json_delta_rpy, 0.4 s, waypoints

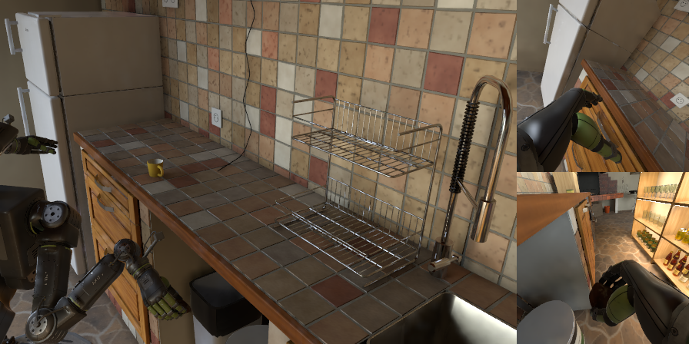R -81 -634 734, 21 -62 -76, -92 -39 6, 47, tips 14 13 124, 21 75 125, 4 74 126, -12 68 122, -27 71 109. L 432 35 994, 44 -81 -39, -87 -49 4, 96, tips 15 12 123, 21 -106 124, 4 -106 125, -13 -107 122, -28 -104 102. Camera -1077 -995 1578, 92 13 -38, 15 -99 2

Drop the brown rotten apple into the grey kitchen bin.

{"right": {"position": {"x": -0.2, "y": 0.7, "z": -13.2}, "grip": 0.33, "thumb": {"thumb_x": 2.0, "thumb_y": 12.0, "thumb_z": -1.0}, "index": {"index_x": 0.2, "index_y": -6.2, "index_z": -1.0}, "middle": {"middle_x": 0.4, "middle_y": -5.5, "middle_z": -1.3}, "ring": {"ring_x": 0.0, "ring_y": -0.1, "ring_z": 0.0}, "little": {"little_x": 0.1, "little_y": -0.1, "little_z": 0.0}}, "left": {"position": {"x": 0.1, "y": 0.3, "z": -13.6}, "rotation": {"roll": 0.0, "pitch": 0.1, "yaw": 0.0}}}
